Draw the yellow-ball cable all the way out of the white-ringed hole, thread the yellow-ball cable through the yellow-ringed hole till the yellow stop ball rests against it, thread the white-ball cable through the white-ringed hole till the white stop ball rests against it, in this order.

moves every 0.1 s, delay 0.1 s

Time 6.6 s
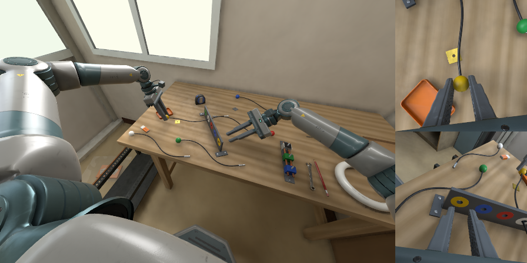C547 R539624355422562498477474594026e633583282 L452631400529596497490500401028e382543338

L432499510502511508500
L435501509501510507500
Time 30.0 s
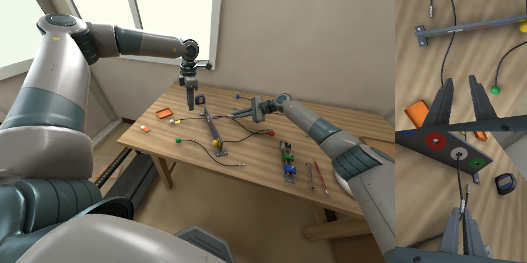C547 R556630405432562540501447585008e617584295 L492604390500600500524500403030e416523353

R569499509490523494500
R569498509490523494500
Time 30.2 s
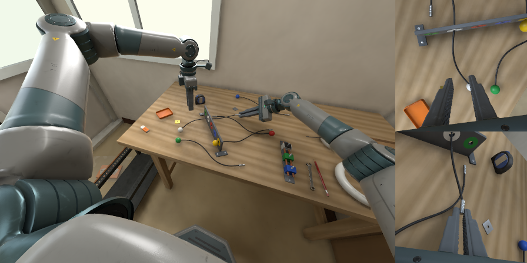C547 R567630407440566545511451587008e621580293 L491604390500600500524500403030e415523353

R567499509490522494500
R563500508490520495500
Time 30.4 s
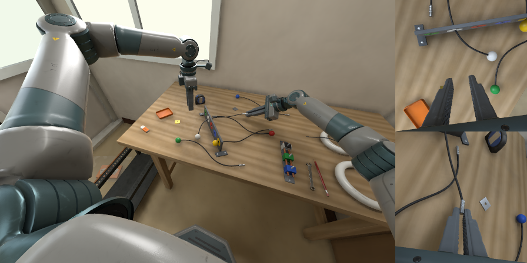C547 R579630409448571548521456587008e624577292 L491604390500600500524500403030e415523353

R555503507491517496500
R544507506493514497500
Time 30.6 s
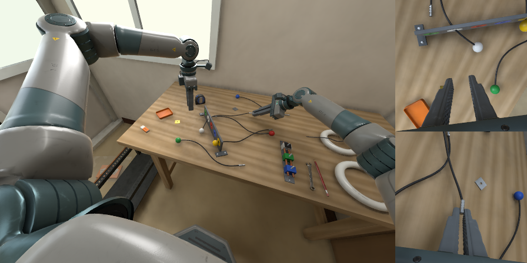C547 R589630411455575549529460587008e625573292 L491604390500600500524500403030e416523353

R533511504495510498500
R526514503497508498500
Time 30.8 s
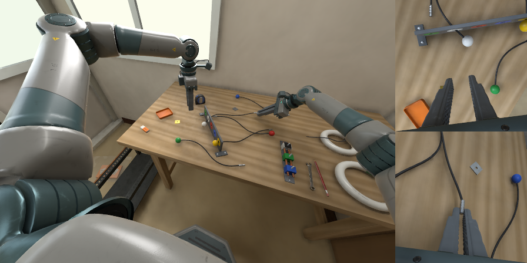C547 R597631412460577549535464586008e624572293 L491604390500600500524500403030e416523353

R519512502498506499500
R514510501498505499500
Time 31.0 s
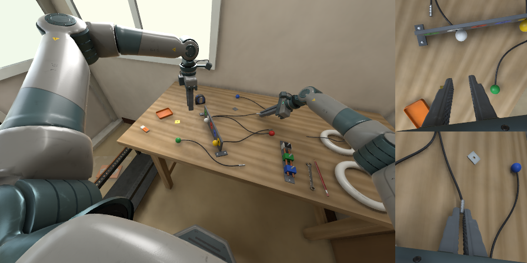C547 R601634413463579549538465585008e623572294 L491604390500600500524500403030e416523353

R509506500
R506503499499502499500
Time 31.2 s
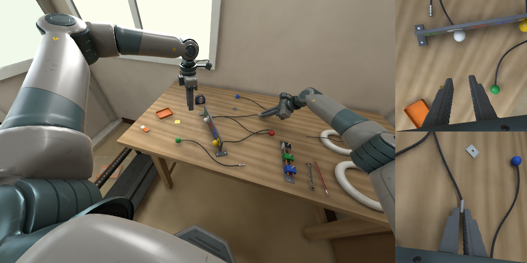C547 R603636413464579549541466585008e621572294 L491604390500600500524500403030e416523353

hold
R501499498500501499500
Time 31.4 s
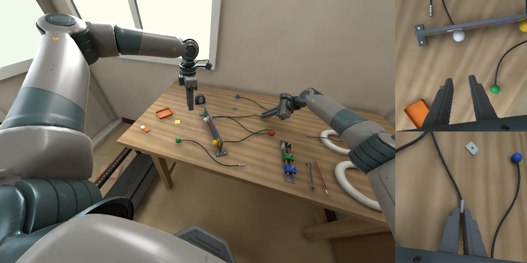C547 R604636413465580549541466585008e621573295 L491604390500600500524500403030e416523352

hold
hold
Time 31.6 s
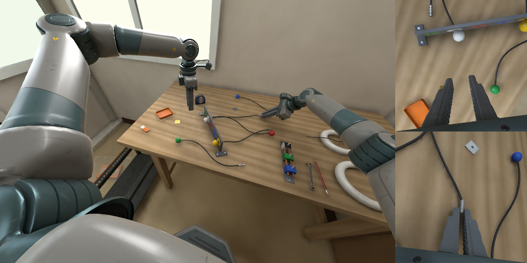C547 R604636413465580549541466585007e621573295 L491604390500600500524500403030e416523353

hold
hold
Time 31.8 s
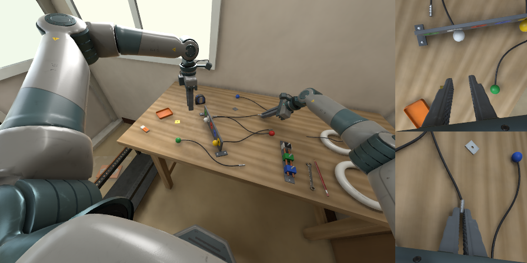C547 R604636413465580549541466585008e621572295 L491604390500600500524500403030e416523353

hold
hold
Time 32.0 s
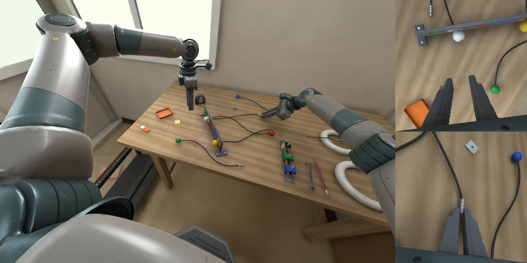C547 R604636413465580549541466584008e621572295 L491604390500600500524500403030e416523353

hold
hold
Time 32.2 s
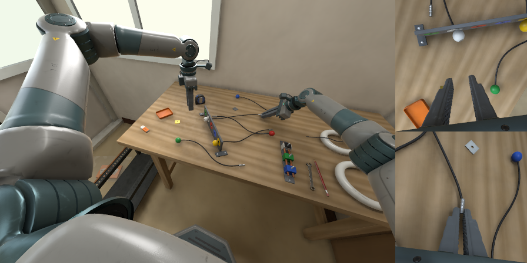C547 R604636413465580549541466584008e621572295 L491604390500600500524500403030e416523353

hold
hold
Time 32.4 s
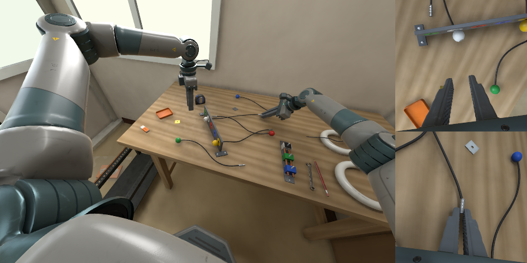C547 R604636413465580549541466585008e621572295 L491604390500600500524500403030e416523353

hold
hold
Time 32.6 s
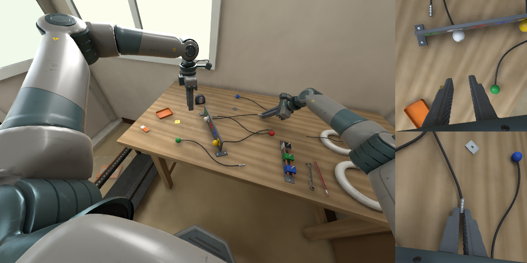C547 R604636413465580549541466585008e621572295 L491604390500600500524500403030e416523353

hold
R501499498500500500514
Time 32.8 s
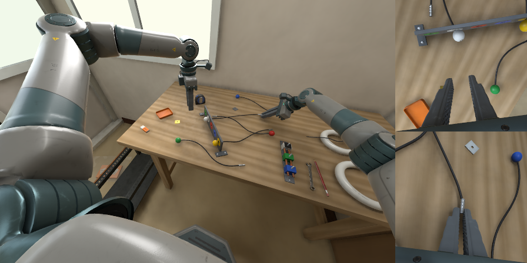C547 R604636413465580549541466585008e621572295 L491604390500600500524500403030e416523353

hold
hold
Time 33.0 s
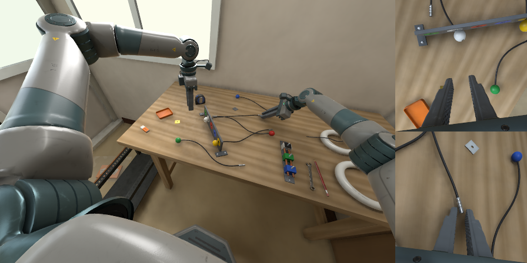C547 R604636413465580549541466585022e621572295 L491604390500600500524500403030e416523353

hold
R499498498
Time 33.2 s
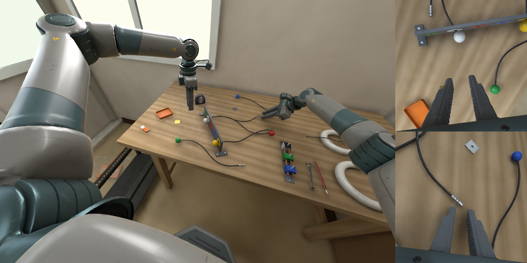C547 R604636413465580549541466585022e621572295 L491604390500600500524500403030e415523352

R500494497
R502487495
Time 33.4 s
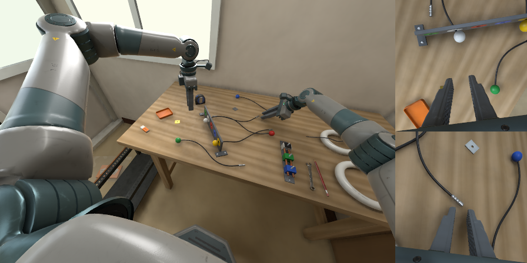C547 R604636413465580549541466585022e621572295 L491604390500600500524500403030e416523352

R502474491
R500460487
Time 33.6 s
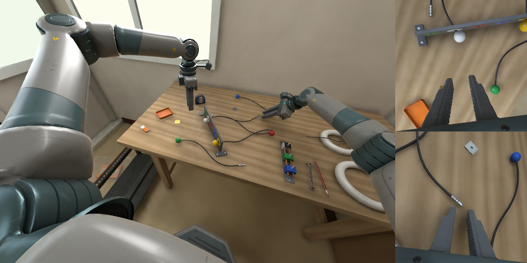C547 R604634413465580549541466585022e622572294 L491604390500600500524500403030e416523352

R494447483
R488440480
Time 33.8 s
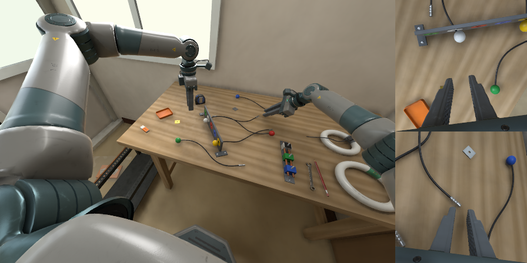C547 R604628411465580549541466584022e625569292 L491604390500600500524500403030e415523352

R484445480
R486456484
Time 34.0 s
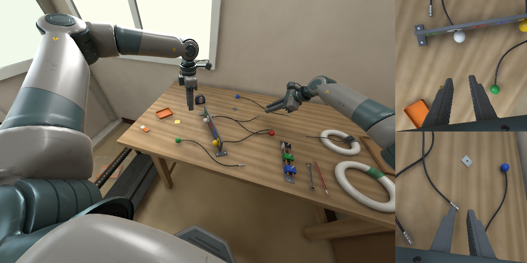C547 R602618408466580549541466584022e630564289 L491604390500600500524500403030e415523353

R490473489
R495486494
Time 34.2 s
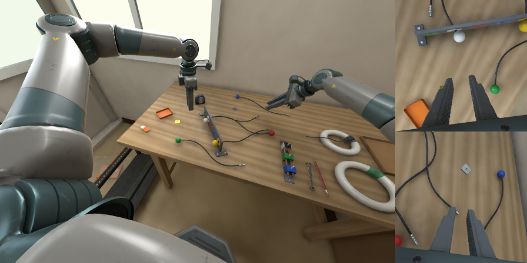C547 R600611405466580550541465584022e633559287 L491604390500600500524500403030e416523353

hold
R499497498
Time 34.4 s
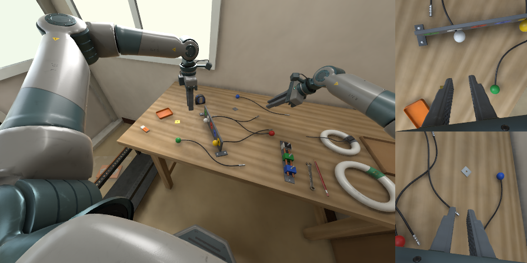C547 R599609404466580549541466584022e634557286 L491604390500600500524500403030e416523353

hold
hold
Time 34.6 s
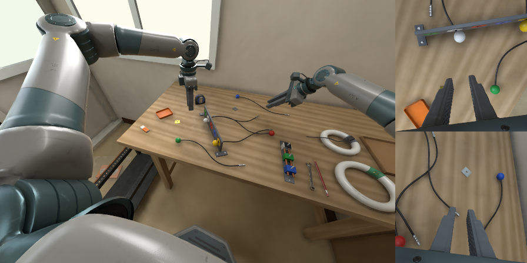C547 R599609404465580549541466585022e634557286 L491604390500600500524500403030e416523353

L505508499500500500497
L511521498500500500491
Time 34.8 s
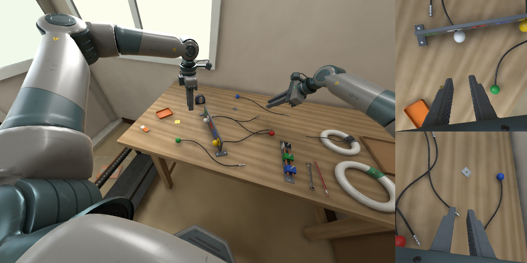C547 R599609404465580549541466585022e634557286 L491604390500600500524500403030e416523353

L520539498
L527552498500500500496
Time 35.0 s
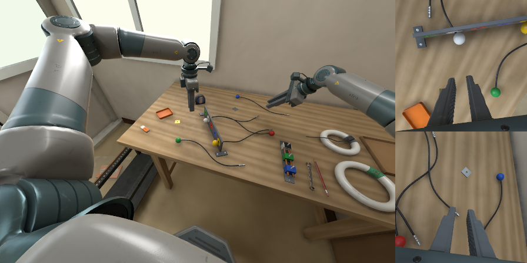C547 R599609404465580549541466585022e634557286 L493608390500600500524500403021e417525354

L531557499e535526515
L531555500
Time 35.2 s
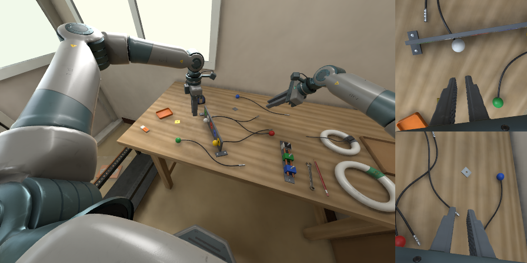C547 R599609404465580549541466585022e634557286 L498617390500600499524499403017e421528356

L526540503
L520525506
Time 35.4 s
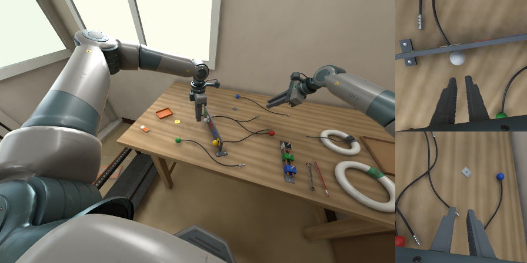C547 R599609404465580549541466585022e634557286 L503626390499600499524499403017e427532358

L513511508
L507504507
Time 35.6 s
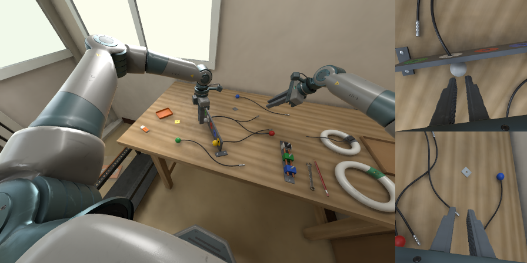C547 R599609404465580549541466585022e634557286 L506630391499600499524499403017e431535359

L504500504
hold
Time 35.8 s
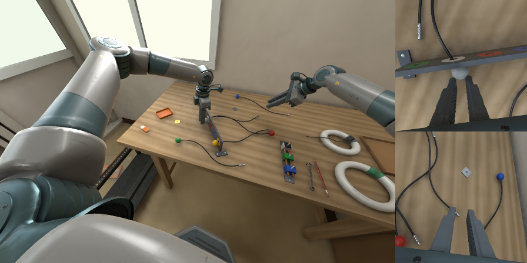C547 R599609404465580549541466585022e634557286 L507631392499600499524499403017e433536360

hold
hold
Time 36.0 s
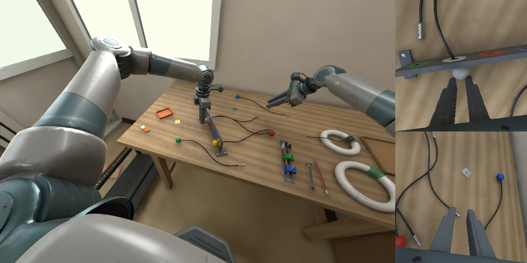C547 R599608404465580549541466585022e634557286 L507631393499600499524499403017e434537360

L499495499
L495489498501500499508
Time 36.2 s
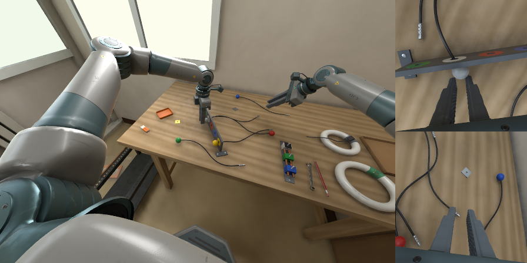C547 R599609404465580549541466585022e634557286 L507631393499600499524499403017e434537360

L486475496
L477461494501499500514
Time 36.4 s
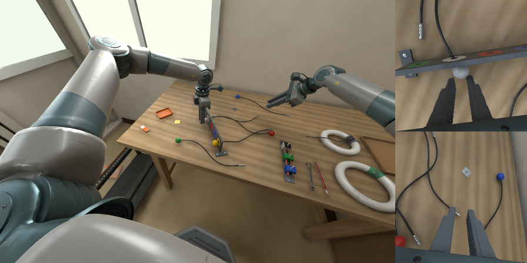C547 R599609404465580549541466585022e634557286 L507630393500600499524500403022e433536360

L471448494
L470444495500500500504e472475488
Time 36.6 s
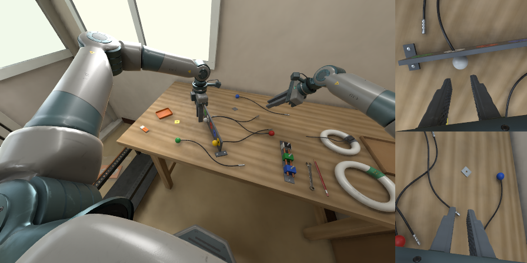C547 R599609404465580549541466585022e634557286 L502623391500600500524500403036e428533358

L475451496e478478489
L482463497
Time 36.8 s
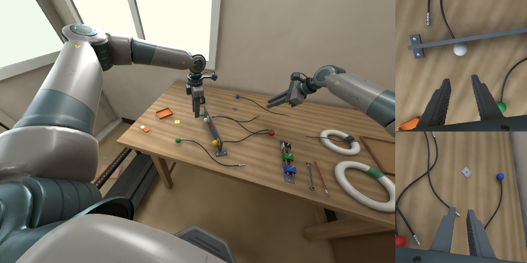C547 R599609404465580549541466585022e634557286 L497614391500600501524501403040e423529356

L490478497
hold
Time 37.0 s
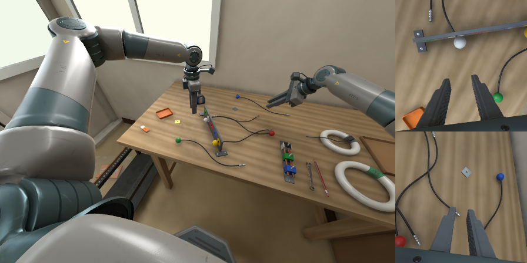C547 R599609404465580549541466585022e634557286 L495608391500600500524500403040e419525354

hold
hold
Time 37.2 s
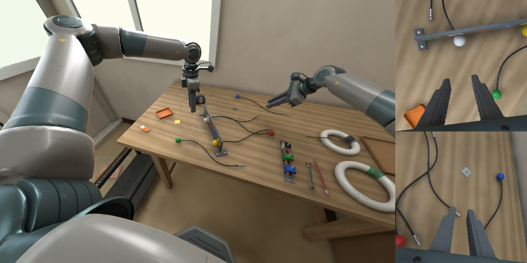C547 R599609404465580549541466585022e634557286 L494607390500600500524500403040e418524354

L500499499
hold
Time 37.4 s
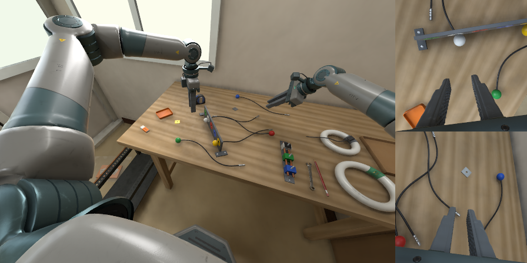C547 R599609404465580549541466585022e634557286 L494607390500600500524500403040e418524354

hold
hold
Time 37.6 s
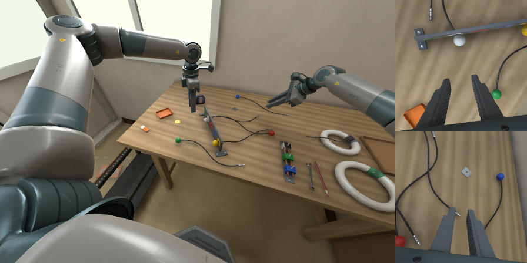C547 R599609404465580549541466585022e634557286 L494607390500600500524500403040e418524354

hold
hold
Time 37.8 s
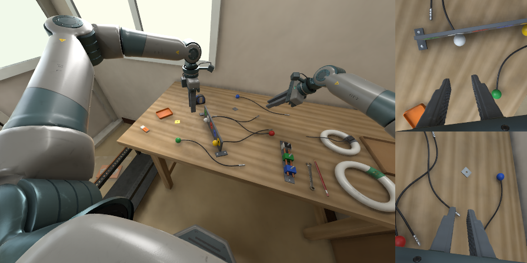C547 R599609404465580549541466585022e634557286 L494607390500600500524500403040e418524354

hold
hold
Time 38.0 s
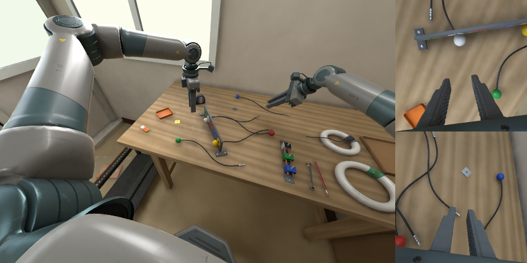C547 R599609404465580549541466585022e634557286 L494607390500600500524500403040e418524354

done
